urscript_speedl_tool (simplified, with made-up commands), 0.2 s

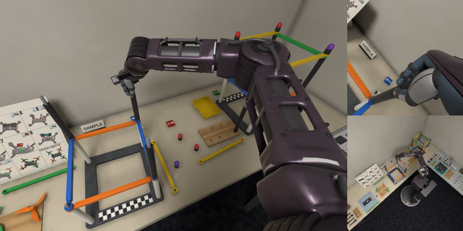R -150 378 458, -2 100 0, -63 -1 78, 8, tips 15 27 104, 19 44 104, 5 51 105, -8 37 46, -18 32 45. Base. Head -23 47. Camera 1480, 0 73 68, 100 0 0

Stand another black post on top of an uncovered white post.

speedl(in_tool([0.004, 0.009, -0.004, 0.07, -0.03, -0.01]), a=5)
rq_move(253)
set_thumb([0.000, 0.000, 0.000])
set_index([0.000, 0.000, 0.000])
set_middle([0.000, 0.000, 0.000])
set_ring([0.000, 0.000, 0.000])
set_little([0.000, 0.000, 0.000])
set_base([0.000, 0.000, 0.00])
set_head([0.00, 0.00])
